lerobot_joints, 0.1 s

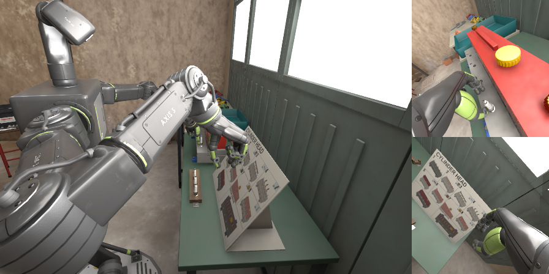R joints 103 81 -77 125 81 -84 44, 411 -327 1137, 0 0 -100, 100 1 0, 25, tips 15 27 124, 24 67 126, 6 67 125, -10 40 66, -21 39 60. L joints 84 42 -100 102 47 -96 143, 534 261 924, 25 -7 -97, -27 -96 0, 37, tips 11 -17 125, 24 -70 125, 7 -69 126, -10 -40 66, -21 -39 60. Torso joints 449. Base. Camera 204 -731 1403, 32 86 -40, 94 -34 3
{"right_j1.pos": 103.1, "right_j2.pos": 80.7, "right_j3.pos": -76.9, "right_j4.pos": 124.9, "right_j5.pos": 81.1, "right_j6.pos": -83.7, "right_j7.pos": 43.9, "right_grip.pos": 26, "right_thumb_x.pos": 14.7, "right_thumb_y.pos": 27.0, "right_thumb_z.pos": 124.2, "right_index_x.pos": 24.1, "right_index_y.pos": 66.8, "right_index_z.pos": 125.6, "right_middle_x.pos": 6.1, "right_middle_y.pos": 66.6, "right_middle_z.pos": 125.4, "right_ring_x.pos": -9.9, "right_ring_y.pos": 39.9, "right_ring_z.pos": 65.9, "right_little_x.pos": -21.2, "right_little_y.pos": 38.8, "right_little_z.pos": 59.6, "left_j1.pos": 83.7, "left_j2.pos": 42.3, "left_j3.pos": -99.9, "left_j4.pos": 101.7, "left_j5.pos": 47.4, "left_j6.pos": -95.6, "left_j7.pos": 142.5, "left_grip.pos": 39, "left_thumb_x.pos": 11.1, "left_thumb_y.pos": -17.3, "left_thumb_z.pos": 124.7, "left_index_x.pos": 23.9, "left_index_y.pos": -69.5, "left_index_z.pos": 125.3, "left_middle_x.pos": 6.5, "left_middle_y.pos": -69.3, "left_middle_z.pos": 125.7, "left_ring_x.pos": -9.8, "left_ring_y.pos": -40.0, "left_ring_z.pos": 66.3, "left_little_x.pos": -21.4, "left_little_y.pos": -39.3, "left_little_z.pos": 59.7, "t1.pos": 449.4, "forward.pos": 0.0, "left.pos": 0.0, "turn_left.pos": 0.0}

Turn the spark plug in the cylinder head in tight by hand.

{"right_j1.pos": 103.1, "right_j2.pos": 80.6, "right_j3.pos": -76.9, "right_j4.pos": 124.7, "right_j5.pos": 81.1, "right_j6.pos": -83.7, "right_j7.pos": 43.8, "right_grip.pos": 26, "right_thumb_x.pos": 14.6, "right_thumb_y.pos": 27.1, "right_thumb_z.pos": 124.2, "right_index_x.pos": 24.2, "right_index_y.pos": 67.1, "right_index_z.pos": 125.6, "right_middle_x.pos": 6.1, "right_middle_y.pos": 67.1, "right_middle_z.pos": 125.5, "right_ring_x.pos": -10.0, "right_ring_y.pos": 39.9, "right_ring_z.pos": 65.7, "right_little_x.pos": -20.9, "right_little_y.pos": 38.8, "right_little_z.pos": 59.6, "left_j1.pos": 84.1, "left_j2.pos": 44.4, "left_j3.pos": -100.5, "left_j4.pos": 102.5, "left_j5.pos": 47.0, "left_j6.pos": -94.7, "left_j7.pos": 142.1, "left_grip.pos": 28, "left_thumb_x.pos": 14.8, "left_thumb_y.pos": -28.4, "left_thumb_z.pos": 123.7, "left_index_x.pos": 23.8, "left_index_y.pos": -70.4, "left_index_z.pos": 125.3, "left_middle_x.pos": 6.0, "left_middle_y.pos": -69.8, "left_middle_z.pos": 125.3, "left_ring_x.pos": -9.9, "left_ring_y.pos": -40.1, "left_ring_z.pos": 65.5, "left_little_x.pos": -20.9, "left_little_y.pos": -39.3, "left_little_z.pos": 59.2, "t1.pos": 449.0, "forward.pos": 0.0, "left.pos": 0.0, "turn_left.pos": 0.0}
